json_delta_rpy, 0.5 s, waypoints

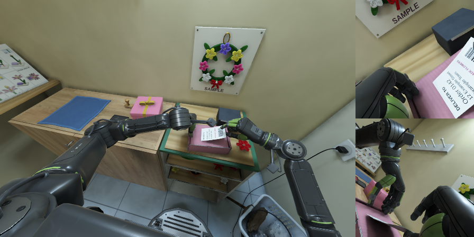R 476 -112 931, 37 67 -64, 21 61 76, 10, tips 15 28 125, 15 63 125, 6 43 74, -10 40 66, -21 39 59. L 483 31 883, 5 -13 -99, -100 0 -5, 40, tips 15 -19 124, 21 -74 125, 4 -74 125, -13 -75 121, -28 -77 109. Base. Camera 101 17 1346, 69 16 -71, 22 -97 0

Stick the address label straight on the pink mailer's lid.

{"right": {"position": {"x": -0.2, "y": -43.1, "z": 36.0}, "rotation": {"roll": -6.7, "pitch": 16.0, "yaw": -14.7}, "thumb": {"thumb_x": 0.3, "thumb_y": 0.7, "thumb_z": -0.3}, "index": {"index_x": 0.4, "index_y": -0.1, "index_z": 0.0}, "middle": {"middle_x": -0.2, "middle_y": 0.1, "middle_z": 0.2}, "ring": {"ring_x": 0.0, "ring_y": 0.0, "ring_z": 0.1}, "little": {"little_x": 0.3, "little_y": 0.0, "little_z": 0.1}}, "left": {"position": {"x": 0.0, "y": 0.4, "z": -0.9}, "rotation": {"roll": 0.0, "pitch": 0.1, "yaw": 0.1}, "thumb": {"thumb_x": -0.2, "thumb_y": 0.2, "thumb_z": 0.0}, "middle": {"middle_x": -0.6, "middle_y": -1.6, "middle_z": 0.0}, "ring": {"ring_x": 0.0, "ring_y": 0.7, "ring_z": 0.0}, "little": {"little_x": -0.1, "little_y": -0.1, "little_z": 0.0}}, "base": {"forward": -0.1, "left": 0.0, "turn_left": 0.0}}
